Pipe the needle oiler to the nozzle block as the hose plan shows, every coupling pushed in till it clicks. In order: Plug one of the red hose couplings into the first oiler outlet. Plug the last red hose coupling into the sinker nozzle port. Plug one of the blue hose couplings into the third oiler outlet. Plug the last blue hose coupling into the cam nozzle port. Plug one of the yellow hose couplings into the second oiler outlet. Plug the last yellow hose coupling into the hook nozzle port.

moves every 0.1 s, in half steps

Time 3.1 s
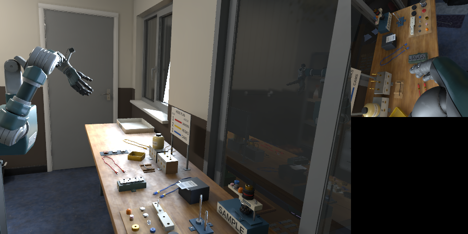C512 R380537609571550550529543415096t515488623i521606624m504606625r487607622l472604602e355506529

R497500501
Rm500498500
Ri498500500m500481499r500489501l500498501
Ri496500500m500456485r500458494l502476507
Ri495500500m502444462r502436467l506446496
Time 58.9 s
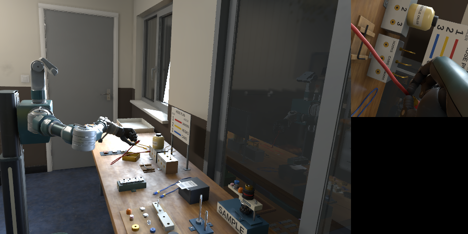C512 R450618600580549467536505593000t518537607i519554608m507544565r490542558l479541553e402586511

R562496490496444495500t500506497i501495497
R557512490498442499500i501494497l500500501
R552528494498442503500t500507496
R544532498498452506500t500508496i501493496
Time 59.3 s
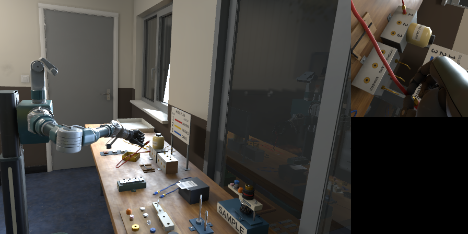C512 R463620599588548501494509599000t518537607i519554608m507544568r490542560l478540554e393583500

R532532502499468509500i501492496
R519530503499478509500t501509495i502492495m500500499r500500499l500500499
R514532504497482508500m500500498r500500498l500501498
R515532503496484509500t500507496i501493496m500500497r500501497
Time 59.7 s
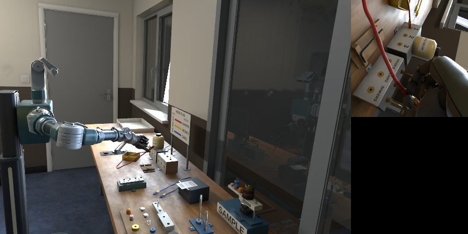C512 R469627600583553517475509596000t519537607i522553608m507544567r490542559l478540554e394580501

R518538505495484511500m500500497l501501498e521488526
R526554512492484516500r500501498l500501498e531508537
R528564516490486519500m500501498e536528543
R521552516492490516500
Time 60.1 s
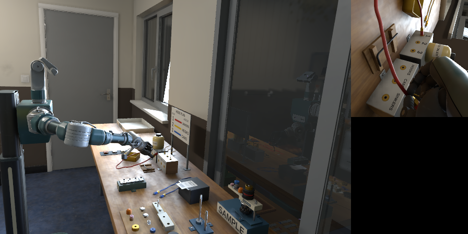C512 R474637602575562522464510593000t518537607i519553608m507544564r490543557l478542551e400581509

R509530511495496511500r500500499
hold
R496500502
hold
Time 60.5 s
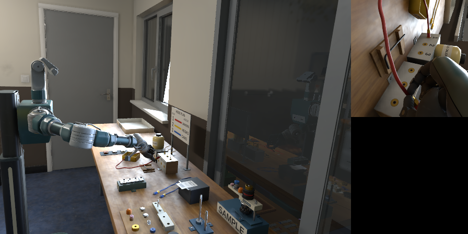C512 R476643603570568522461511591000t518537607i519553608m507545563r490543556l478542551e403583512

hold
R497502501498498503500
R496506502496498509500
R498514503493498517500
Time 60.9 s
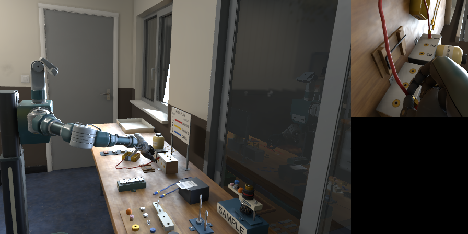C512 R476644603568570522460511591000t518537607i519553608m507545563r490543556l478542551e403584513

R499518504490498522500
R499524504487496527500
R499526504486496532500
R499528504486498532500e529502558
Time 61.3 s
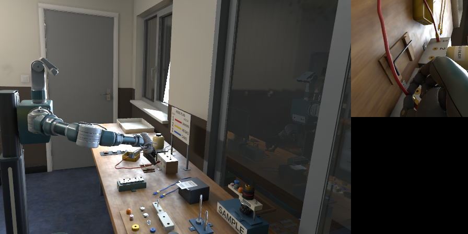C512 R476650604552584517455510589000t518537607i519553608m507545563r490543556l478542551e408585521

R501528506486498529500e527504561
R509524508490498519500
R512522510495498511500
R510510507
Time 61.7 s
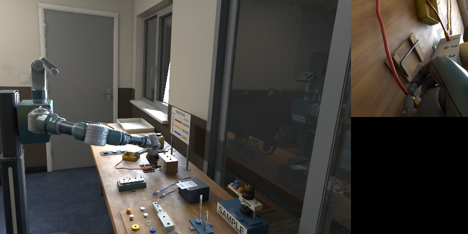C512 R478656605537592511453509588000t518537607i519553608m507545563r490543556l478542551e412587532

R501502503499500502500
hold
hold
hold
hold
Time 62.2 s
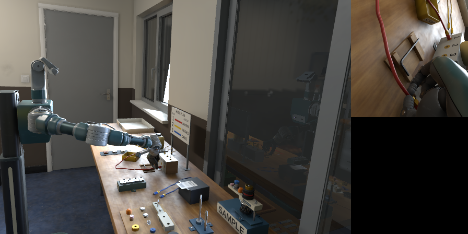C512 R478656605536593510452509588000t518537607i519553608m507545563r490543556l478542551e412587533

R503498502
R508498505
R512498508501500498500
R512498508501500496500
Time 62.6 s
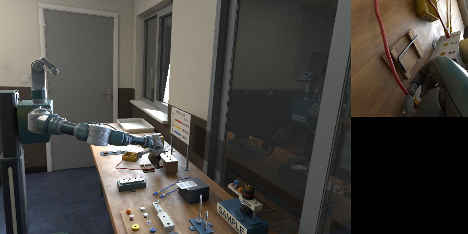C512 R480656606537592511452509588000t518537607i519553608m507545563r490543556l478542551e413588535

R509496504504500491500
R509494504505500484500t501508496
R516494505504500486500t501510495i502492495
R521494512504502491500t501511494i502490494
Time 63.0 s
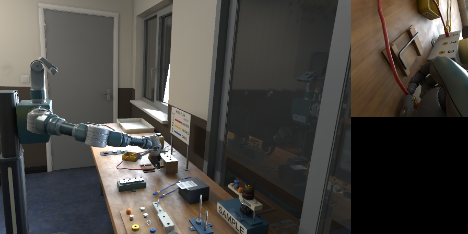C512 R482656607544589513453510588000t519537606i520553608m507545563r490543556l478542551e412589533

R525494514503502495500t501512493i502489493
R526492515t501513493i501488493
R522494514t501514492i502487492
R526494512t501514494i502488494
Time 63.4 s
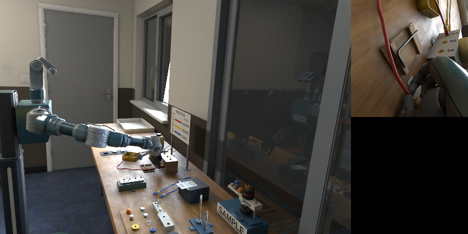C512 R483657608544589514453510588000t518538605i519553606m507545563r490543556l478542551e413590536

R526496512t501511496i502490496
R527498510t500508498i501493498m500499502r500500501l501499501
R526496508t499504500i500496500m500499503r500499503l501499502
R526494508m499499504r500499504l501499503
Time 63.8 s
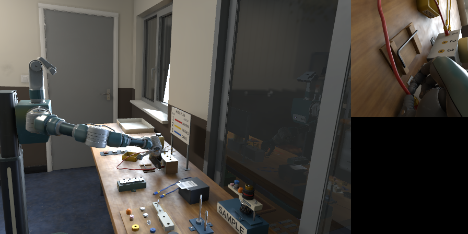C512 R483657607544589514453510588000t518538605i519553606m507544565r490542558l478541552e413590536

R520492506m499500504r500499504l501499503
R511492505
R502492504m500500503l500499502e500488493
R494494501t500505499
